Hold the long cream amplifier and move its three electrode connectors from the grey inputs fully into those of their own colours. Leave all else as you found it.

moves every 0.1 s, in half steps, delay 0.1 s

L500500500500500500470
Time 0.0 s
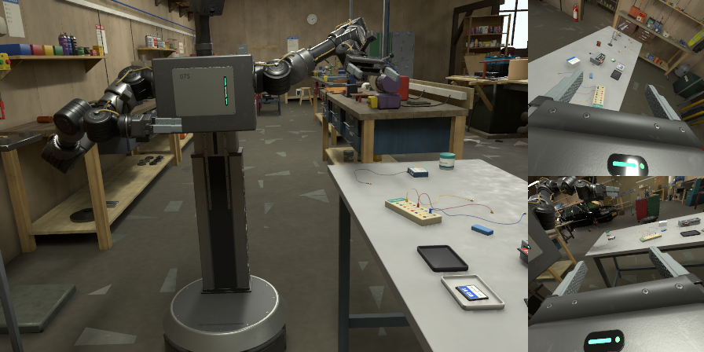C515 R440540543598507518518501402110e339564576 L582514556520529406404487475110e591478679

L501518493504500500500
L504548483512500502500
L506584467520500502500
L509614455529500503500
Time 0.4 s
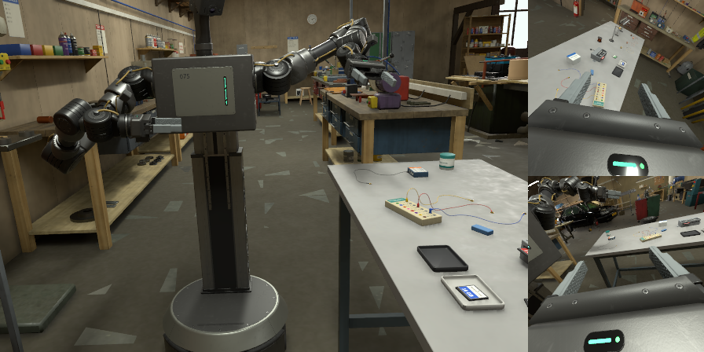C515 R440540543598507518518501402110e339564575 L583522553520536409404488475080e595479672

L511634450534500503500
L511638450536498504500
L509638450536498504500
L508636453534498503500
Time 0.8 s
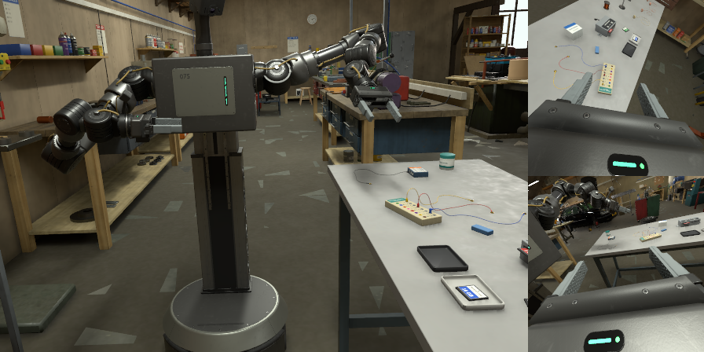C515 R440540543598507518518501402110e339564575 L585549542519557420404492472080e603489649

L510636452534500503500
L513634453534500503500
L510624457534498503500
L506610463529498503500
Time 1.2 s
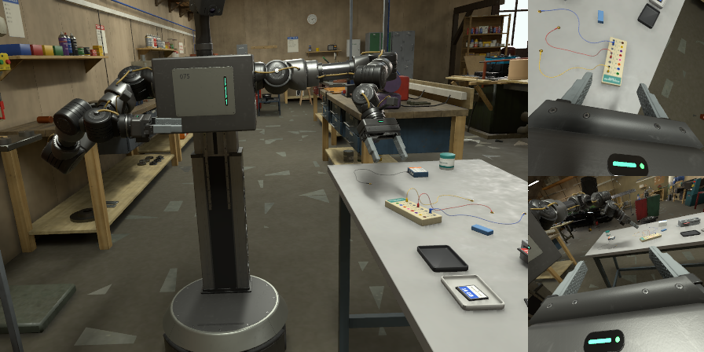C515 R440540543598507518518501402110e339564575 L587576533518575436405497470080e606518631

L503582471522500501500
L502556480515500500500
L502530488508500499500
L500514496504500500500
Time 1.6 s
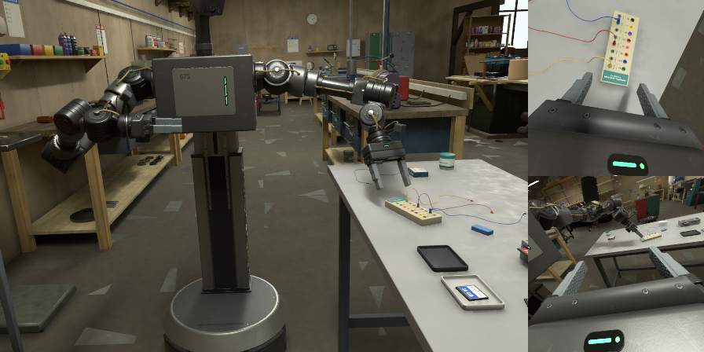C515 R440540543598507518518501402110e339564575 L588590528517582446405500470080e603535621

L501506497
hold
hold
hold
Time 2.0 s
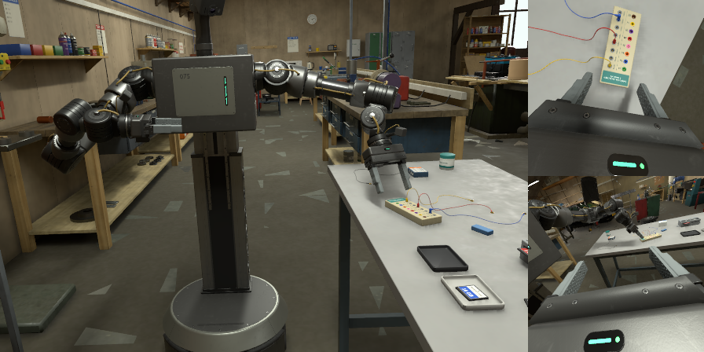C515 R440540543598507518518501402110e339564576 L588591528516583446405500470080e602535620

hold
L500502500
L502512490
L506524482
L508532477
L507532480500500500494
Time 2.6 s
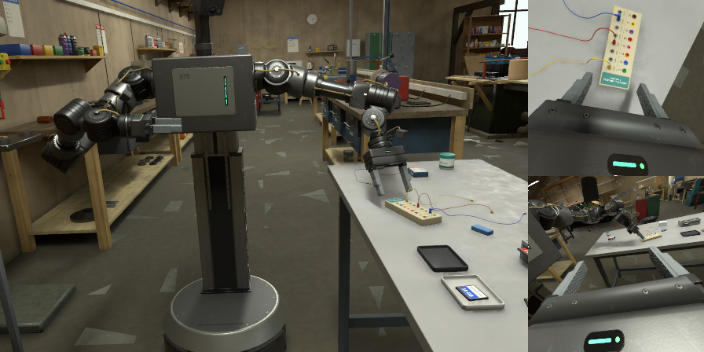C515 R440540543598507518518501402110e339564575 L589594526516583446405500470080e601538619

L503526488
L501518493
L501510497
hold
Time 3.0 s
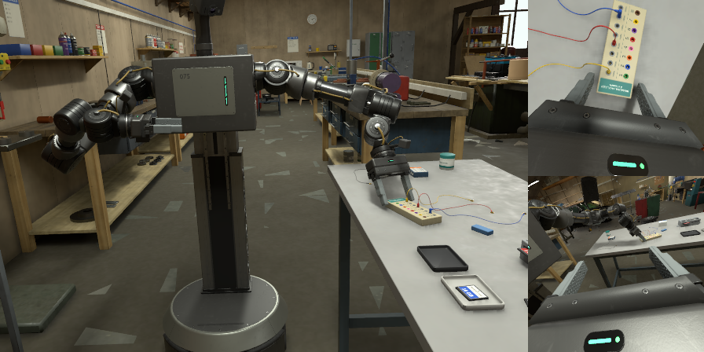C515 R440540543598507518518501402110e339564575 L590599523516583447405500470074e600541618

hold
L500498500500500500496
hold
hold
hold
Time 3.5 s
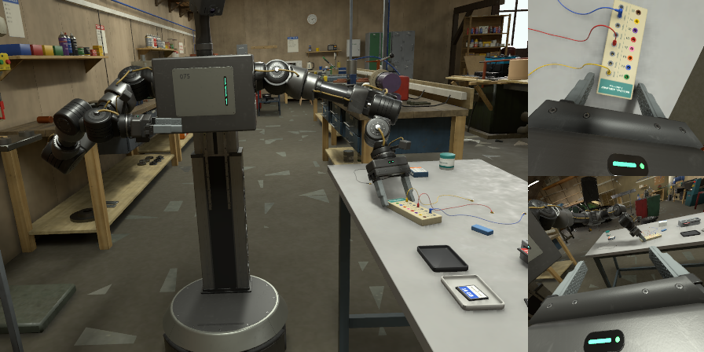C515 R440540543598507518518501402110e339564575 L590599523516583447405500470070e600541618

L498500501500500500475
hold
hold
hold
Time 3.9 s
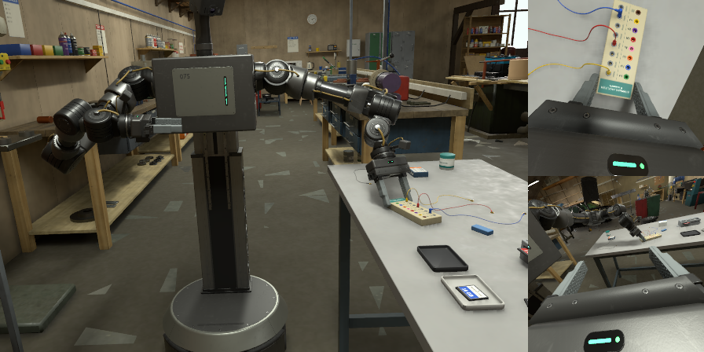C515 R440540543598507518518501402110e339564575 L589599523516583446405500470060e600541618

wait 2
L500498500
L500488500
L500474500
L501452497
L499432498497500499500
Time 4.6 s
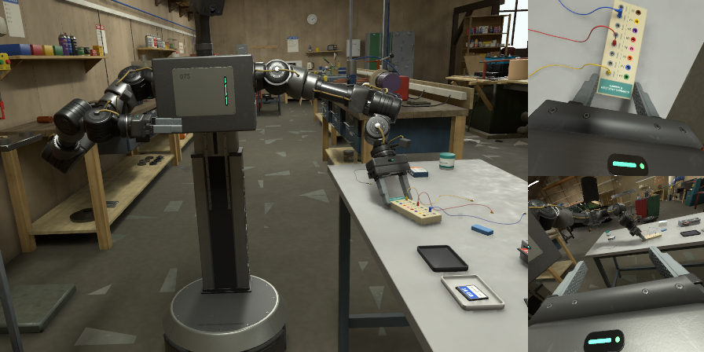C515 R440540543598507518518501402110e339564575 L590596523516583447405500470060e600540617

L494406492492502497500e507460491
L489388485487506495500e510444493
L486380482484508494500e511440495
L480378483482512494500e512442502
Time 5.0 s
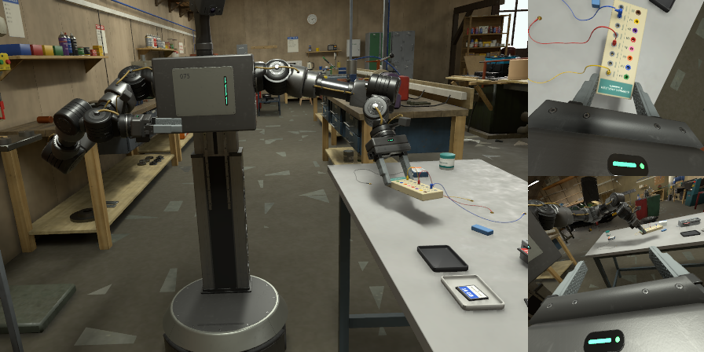C515 R440540543598507518518501402110e339564576 L588577521517580442404500472060e602530615

L467384490484520498500e509446507
R503500501500500500460 L458394498489526500500e508450508
R522502501500500496460 L452410510492534501500e506464515
R548506501501500493460 L447428514494538500500e508476518
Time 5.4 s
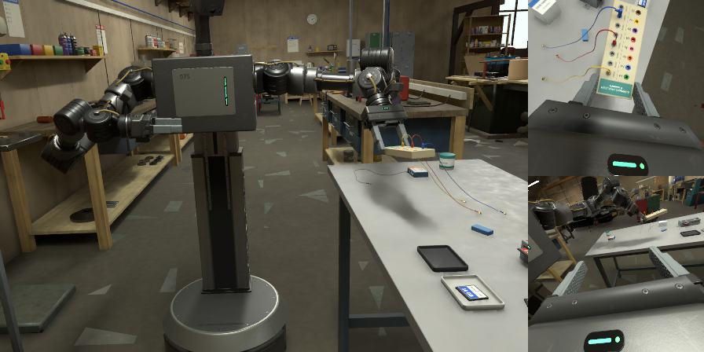C515 R441540543598507518518501402110e340564575 L582554520509574433401500487060e604520616

R579512501502502488460 L447450518496540500500
R598514502503502486460 L449462517497542499500
R609516502502502484471 L451474517497542499500
R609516502502502484500 L452484516499542498500
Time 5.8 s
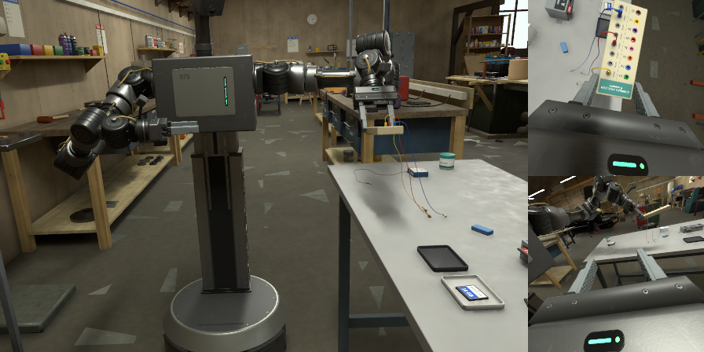C515 R457542543598498518518501402058e354572574 L571545523490572432401500515060e604518619

R607516502502502484500 L452492516499542498500
R606518503502502484500 L453494513501540497500
R607516502502502484500 L456494514501540497500
R609516502504502483500 L458494513501540497500
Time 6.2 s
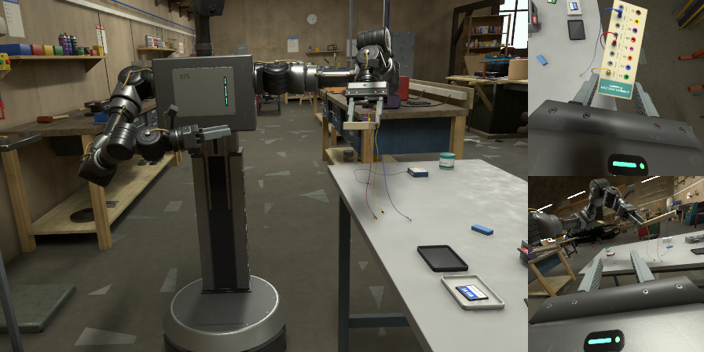C515 R479546543598487517517500402050e372577573 L562543526472573438409502542060e604518618

R609516502504502483500e601518514 L461496515503540497500e496492486
R607516502502502484500 L462496514503540497500e495486483
R607516502502502484500 L462496514503540497500e494484481
R603518502502504484500 L465498515505540496500e492482475
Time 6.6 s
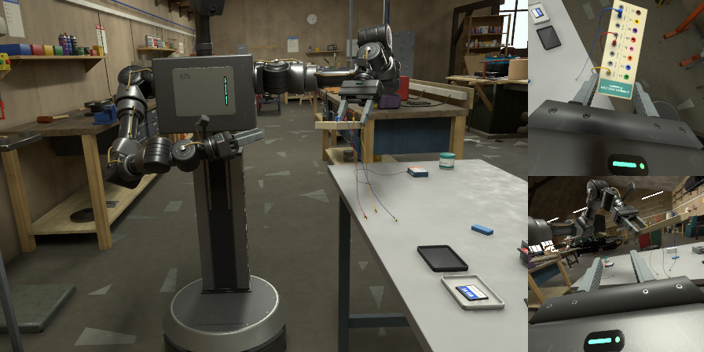C515 R501549544595475517517500401050e392579575 L554542529458575449425503567060e603516614

R594516501503504486500 L465498515505540496500e490480472
R579512501502502488500 L467496514504540494500e488480466
R559508501501502491500e546480496 L468498516504540494500e488476466
R537506500501502493500e523484492 L469498513504538494500e485474465
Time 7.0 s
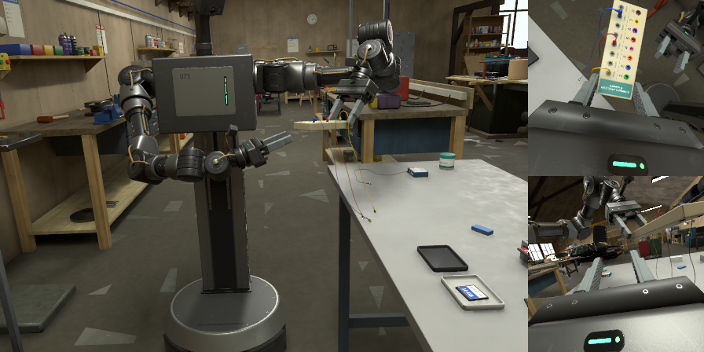C515 R519552544593466515516500401050e407576576 L547542532449579465447503585060e601511608

R519502499 L471498512505536496500e485466469
R509502501 L474498511505534496500e486466471
L481498510503528497500e486468478
L485498511503524497500e489470483
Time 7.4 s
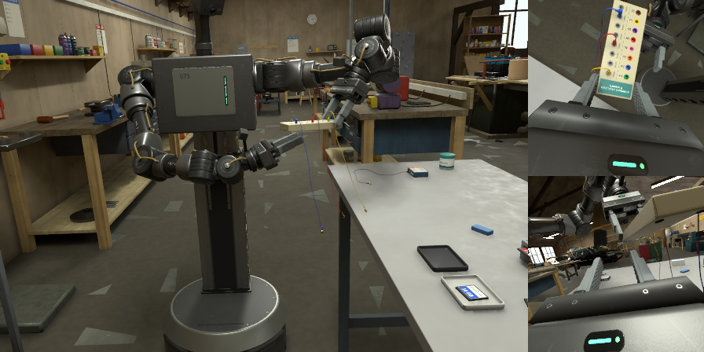C515 R523552544592464514515500401050e408575576 L542542535445581482470501596060e598505602

R500500500 L488498507503518497500e489474485
L489498505501514497500e491478489
L493500503502510499500e494488492
L496498502e497490497
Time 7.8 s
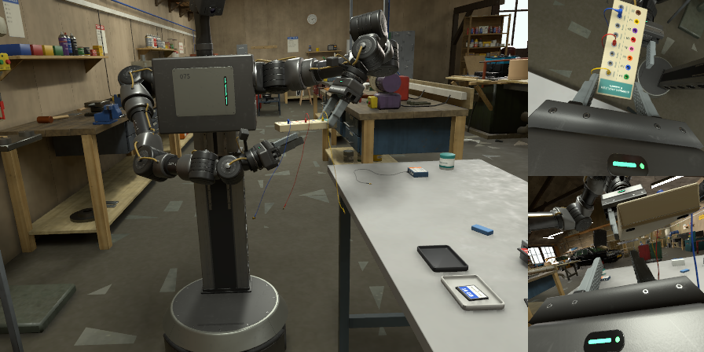C515 R523552544592464514515500401050e409575576 L540542536445583490482501598060e596500599

L499498503501502502500e498490501
Le500490504
L498498501
hold
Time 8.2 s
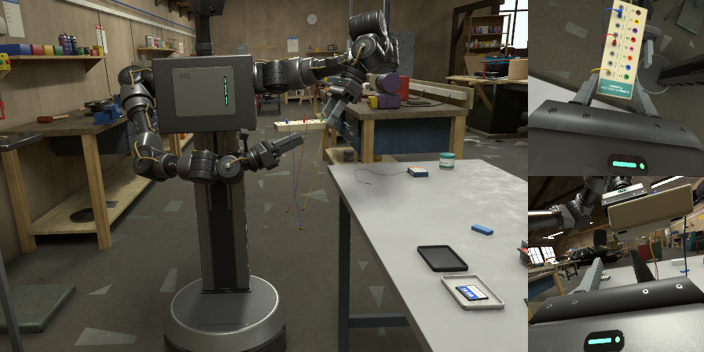C515 R524552544592464514515500401050e409575576 L539542536445583491484500599060e596499599

hold
hold
hold
hold
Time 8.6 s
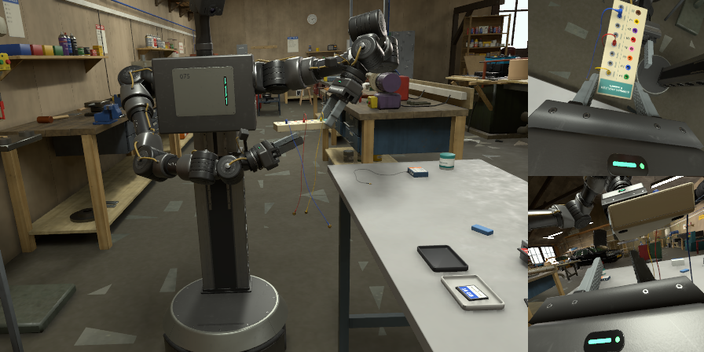C515 R524552544592464514515500401050e409575576 L539542536444583491484500599060e596499599

hold
hold
hold
hold
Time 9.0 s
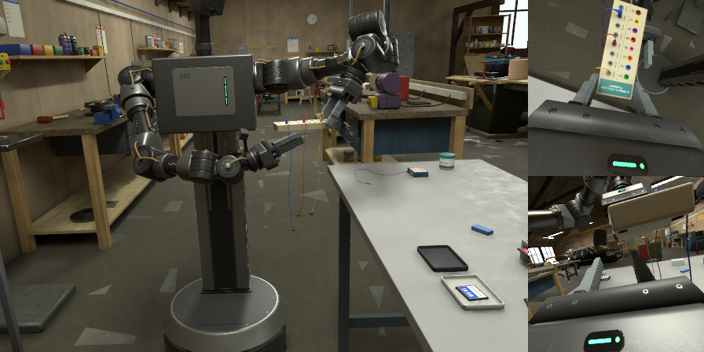C515 R523552544592464514515500401050e409575576 L539542536445583491484500599060e596499599

hold
hold
hold
hold
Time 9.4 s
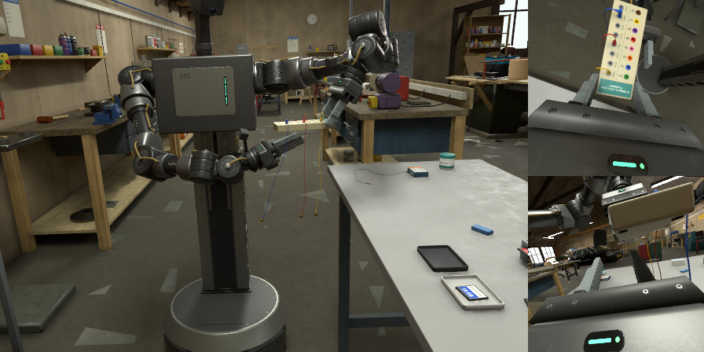C515 R523552544592464514515500401050e409575576 L539542536444583491484500599060e596499599

hold
hold
hold
hold
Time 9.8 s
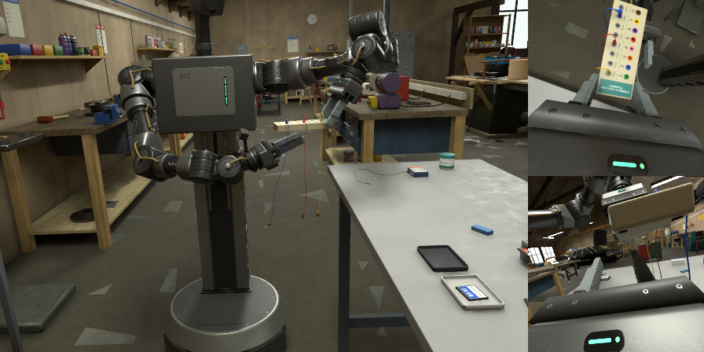C515 R524552544592464514515500401050e409575576 L539542536444583491484500599060e596499599

hold
hold
hold
hold
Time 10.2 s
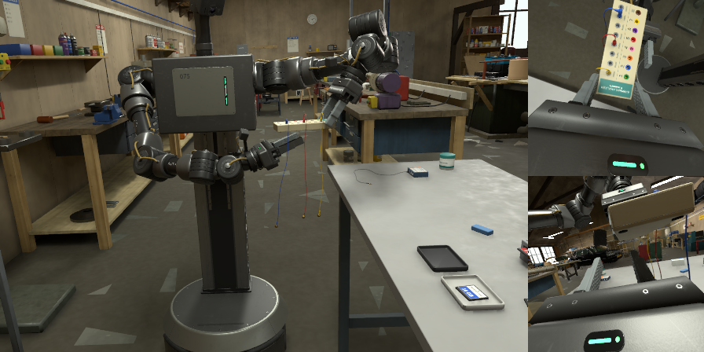C515 R524552544592464514515500401050e409575576 L539542536444583491484500599060e596499599

hold
hold
hold
hold
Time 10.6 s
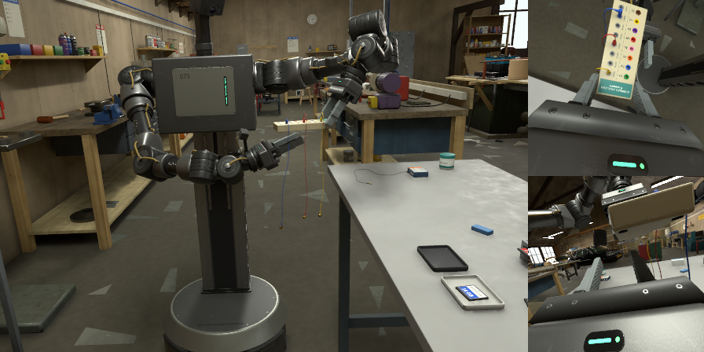C515 R524552544592464514515500401050e409575576 L539542536444583491484500599060e596499599

hold
hold
hold
hold
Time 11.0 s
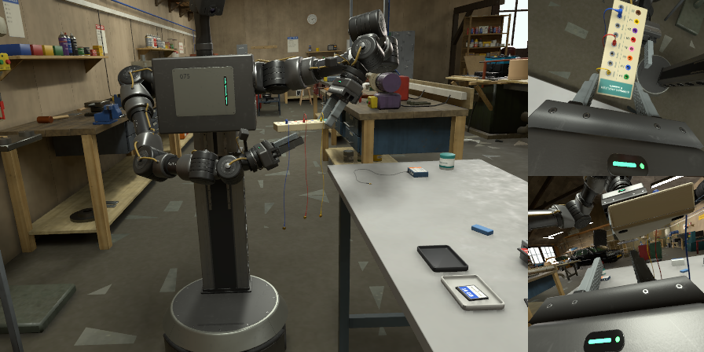C515 R524552544592464514515500401050e409575576 L539542536445583491484500599060e596499599

hold
hold
hold
hold
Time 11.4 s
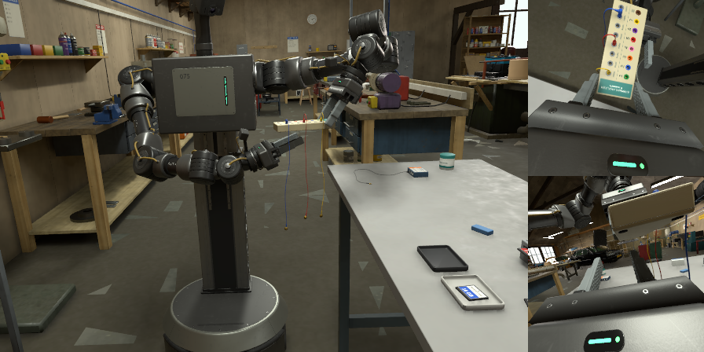C515 R524552544592464514515500401050e409575576 L539542536445583491484500599060e596499599

hold
hold
hold
hold
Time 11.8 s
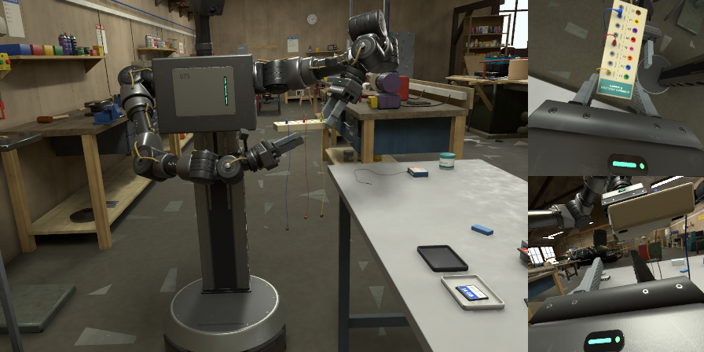C515 R524552544592464514515500401050e409575576 L539542536444583491484500599060e596499599

hold
hold
hold
hold
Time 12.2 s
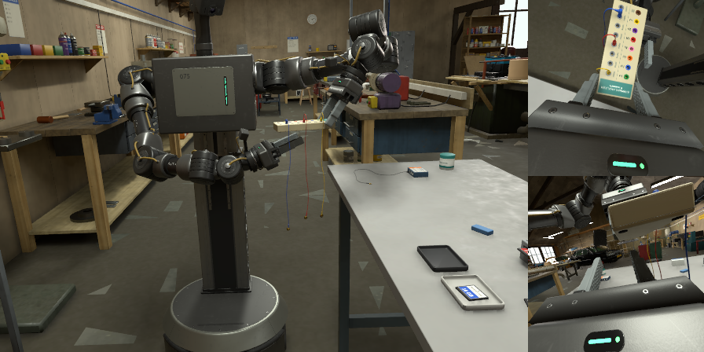C515 R524552544592464514515500401050e409575576 L539542536444583491484500599060e596499599

hold
hold
hold
hold
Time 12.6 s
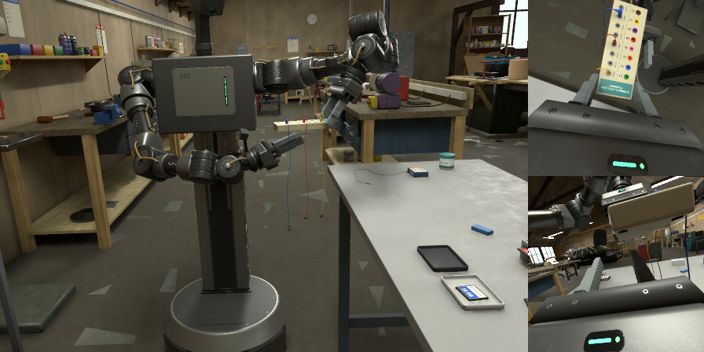C515 R524552544592464514515500401050e409575576 L539542536444583491484500599060e596499599

R517494484500500500508
R532488467500498500516e534450473
R540482461e543436469
R536484463e540442477
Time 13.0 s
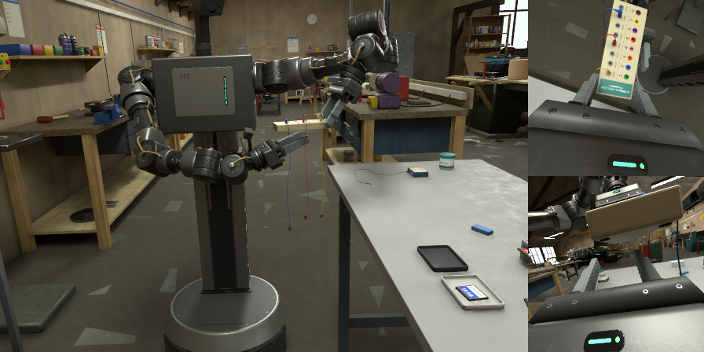C515 R528551540592464515516500401066e412570573 L539542536445583491484500599060e596499599

R527480476e531458487
R514478487e517476493
R506474498500502500500e502490495
R502472499e496494495
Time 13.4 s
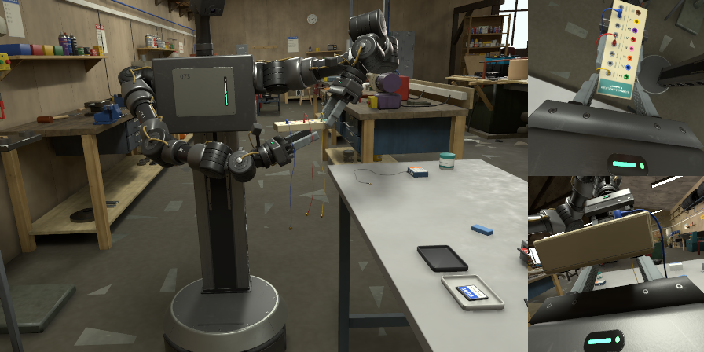C515 R532547535592464515516500401066e418561570 L539542536444583491484500599060e596499599

R500476500e496496495
R499482498
hold
R498496501
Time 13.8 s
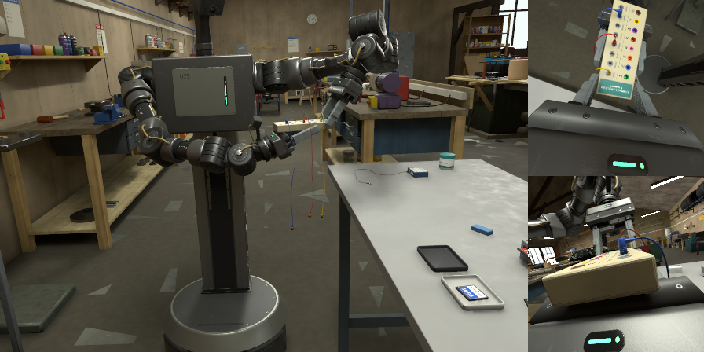C515 R533543535592464515516500401066e418560569 L539542536444583491484500599060e596499600

hold
R498498501500500500479
hold
hold
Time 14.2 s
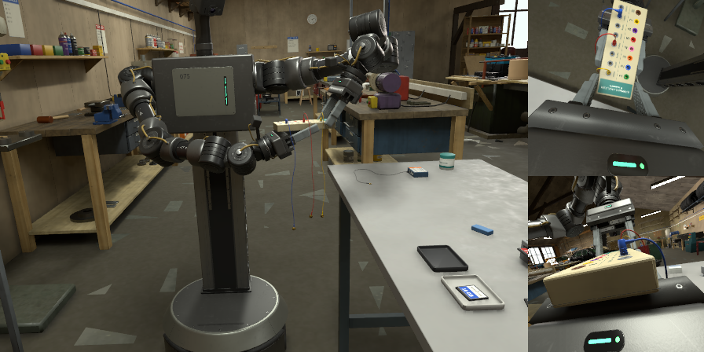C515 R533543535592464515516500401060e418560569 L539542536444583491484500599060e596499600

hold
hold
hold
hold
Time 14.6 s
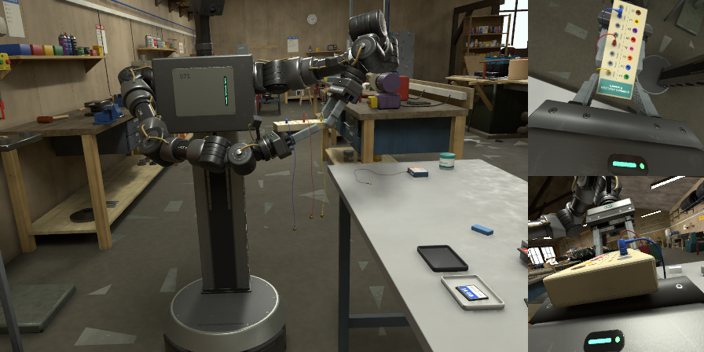C515 R533543535592464515516500401060e418560569 L539542536444582491484500599060e596499600

hold
hold
R498498501
hold
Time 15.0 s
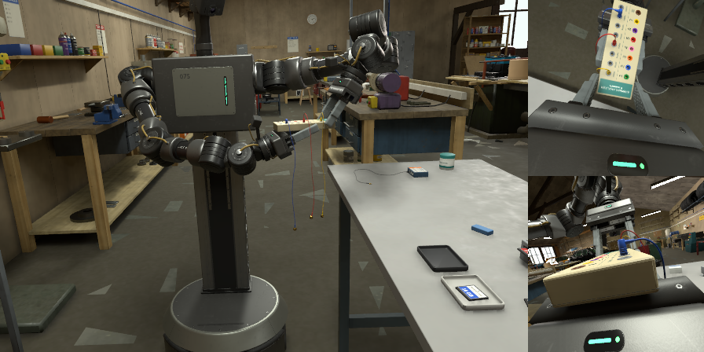C515 R533543535592464515516500401060e418560569 L539542536444582491484500599060e596499600

L500500500499500498500
hold
hold
hold
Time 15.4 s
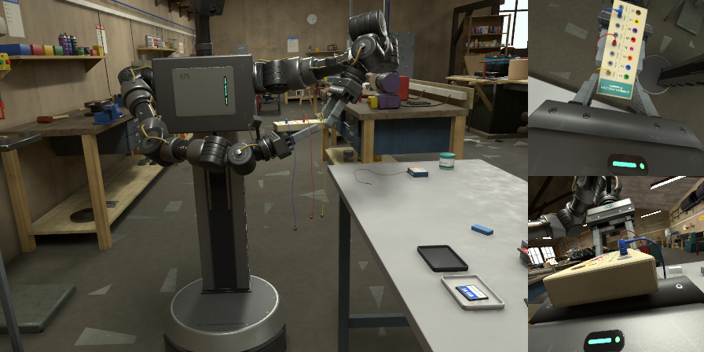C515 R533543535592464515516500401060e418560569 L539542536444583491484500599060e596499600

hold
L501500502499500498514
hold
hold
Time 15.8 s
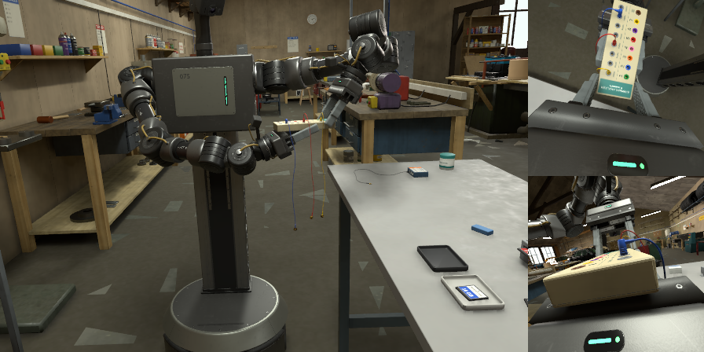C515 R533543535592464515516500401060e418560569 L539542536444583491484500599071e596499600

hold
L503492501500500500506
L512478503e497480503
L519458503500496500496e498466510
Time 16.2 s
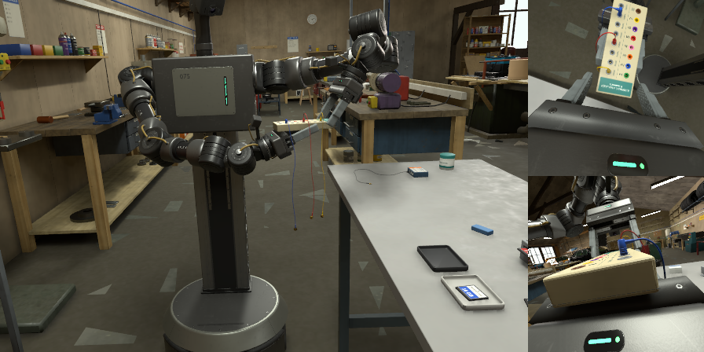C515 R532543535592464515516500401060e417560569 L540541536445583491484500599080e596499600

R499498503 L518438501502486499500e497458514
L502434495503466497483e498454520
L481446486507442495500e499452529
L466464482508424494487e494448526
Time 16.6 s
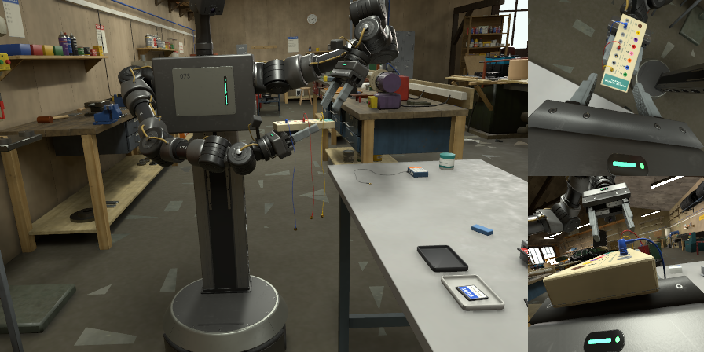C515 R533543535592464515516500401060e417560569 L542530536448584484469499595063e596491603

L462478481510416493500e488452512
L463488483510416493487e477454492
L463494483510416493500e466446477
L464500483510416493488e451432466
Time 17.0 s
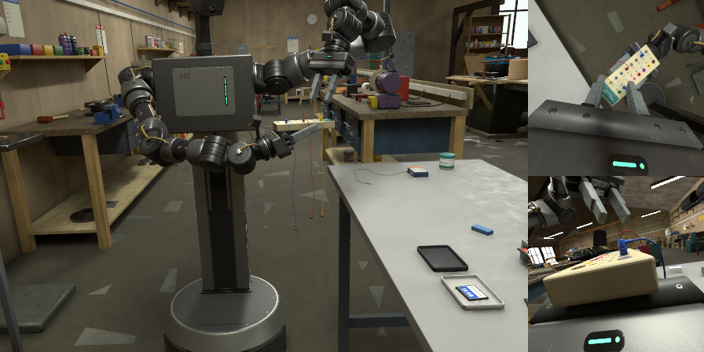C515 R533543535592464515516500401060e417560569 L534526531470588464418495557038e591478604

L465500484508416492500e433418461
L467502488508420492493e422414459
L470502491507430495500e416420462
L478502494507446497496e430442467
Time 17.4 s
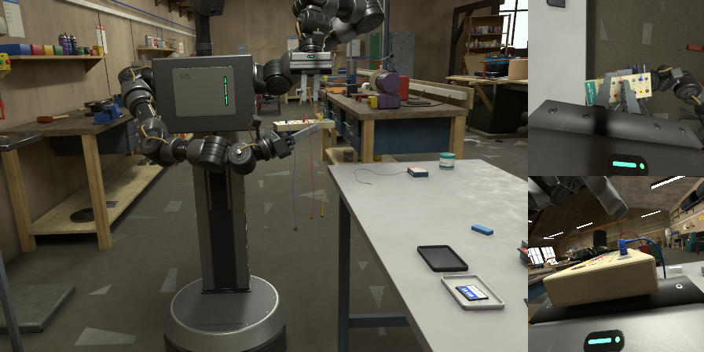C515 R532542535592464515516500401060e417560569 L528527529496591459400498506019e577462596

L486502497506460498500
L493502499504476498500
L496502500502488499500
L498500501500494500500
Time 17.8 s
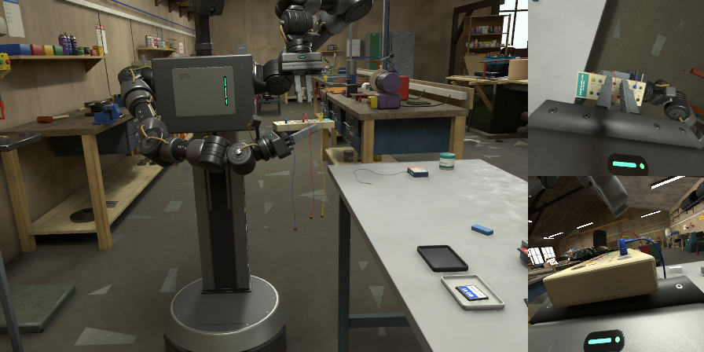C515 R532543535592464515516500401060e417560569 L526527528505592462401499485015e569457592

hold
hold
hold
L498508501500498500500
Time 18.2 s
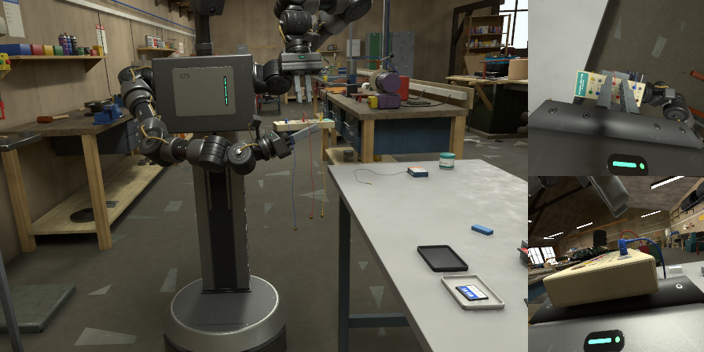C515 R532542535592464515516500401060e417560569 L525527528505592462401499484015e569457592

L498516501
L498526501
L498532501
L500534500
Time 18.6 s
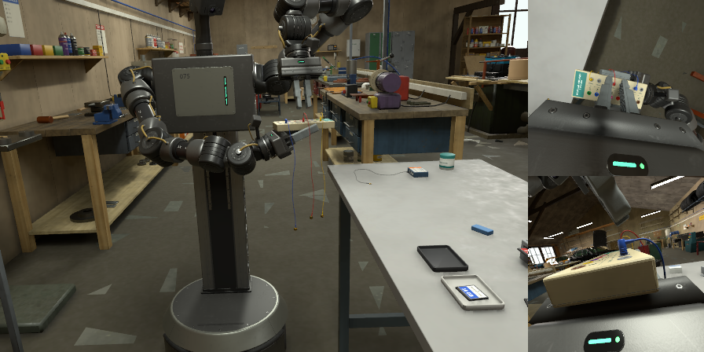C515 R532542535592464515516500401060e417560569 L525532528506592462401499483015e569459590

L500532500
L498524501
L498518501
L498510501
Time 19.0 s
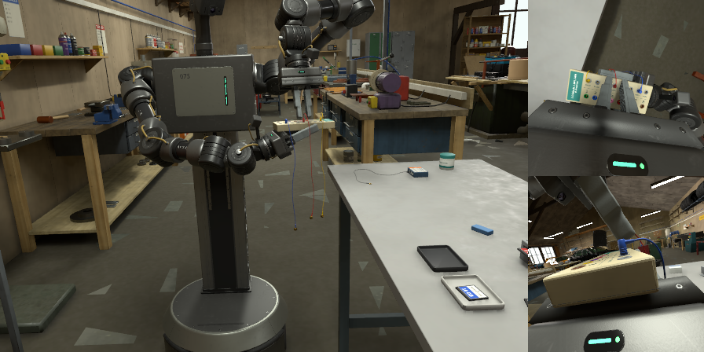C515 R532543535592464515516500401060e417560569 L525537528506592462401499483015e570462588

L501506502
hold
hold
hold
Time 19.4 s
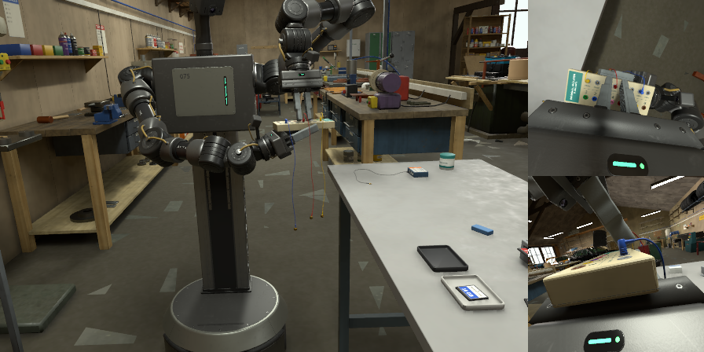C515 R532543535592464515516500401060e417560569 L525538528506592462401499483015e570462588

L498498501499500498485
hold
hold
hold
L500500500
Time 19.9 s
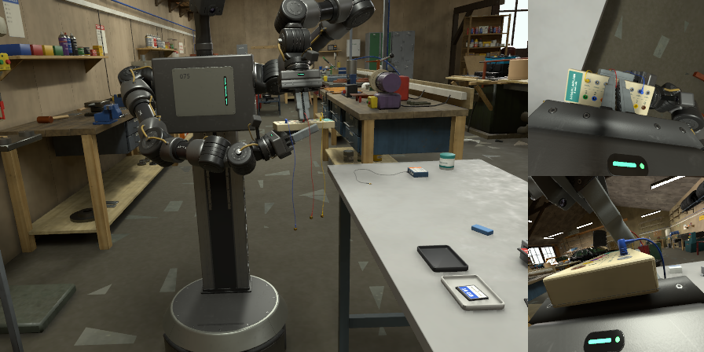C515 R532542535592464515516500401060e417560569 L525538528506592462401500483004e570462588

hold
hold
hold
hold
hold
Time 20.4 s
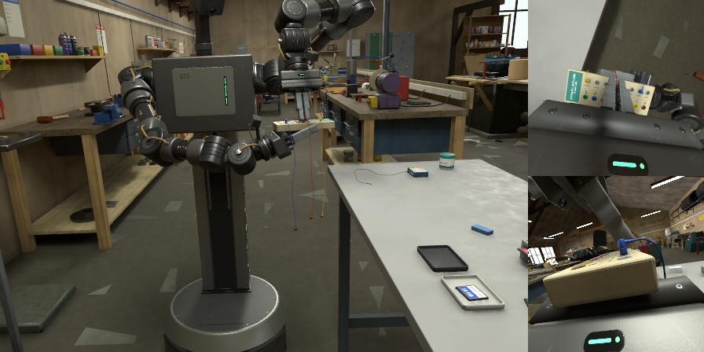C515 R532543535592464515516500401060e417560569 L525538528506592462401500483004e570462588

L500494500
L500488500
L498478501
L497472503
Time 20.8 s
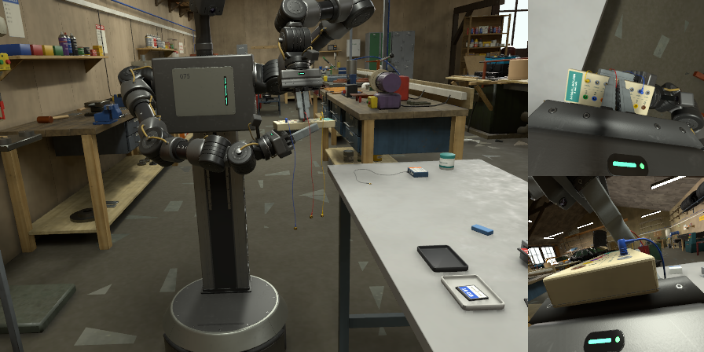C515 R533542535592464515516500401060e417560569 L525537528506592462401500483004e570461588

L488474514
L480484526e489480511
L475498532e488482507
L475508532
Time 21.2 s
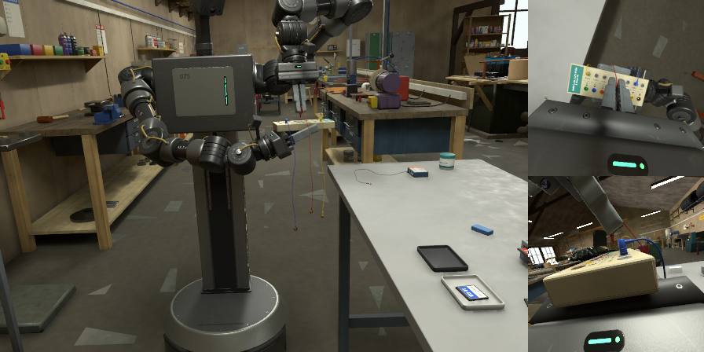C515 R532543535592464515516500401060e417560569 L522533532507592461401500483004e568458590

L483514520
L492512508
hold
hold
